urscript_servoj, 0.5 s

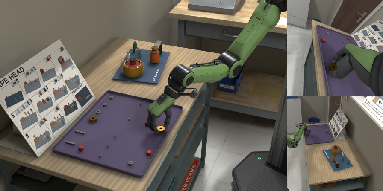R joints 37 11 70 -71 15, 678 -279 25, 0 0 -100, 95 -32 0, 25, tips 15 23 124, 24 63 126, 7 62 125, -10 41 58. Torso joints 687. Base. Camera 1554 495 918, -60 -59 -54, -69 72 -2
servoj([0.6503, 0.1944, 1.2190, -1.2463, 0.2547])
rq_move(189)
set_thumb([0.015, 0.023, 0.124])
set_index([0.024, 0.063, 0.126])
set_middle([0.007, 0.062, 0.125])
set_ring([-0.010, 0.041, 0.058])
set_torso([0.687])
set_base([0.000, 0.000, 0.0000])

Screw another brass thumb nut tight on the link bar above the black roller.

servoj([0.7160, 0.2228, 1.3551, -1.4620, 0.2783])
rq_move(230)
set_thumb([0.016, 0.038, 0.121])
set_index([0.023, 0.055, 0.124])
set_middle([0.006, 0.055, 0.123])
set_ring([-0.010, 0.043, 0.056])
set_base([0.000, 0.000, 0.0001])
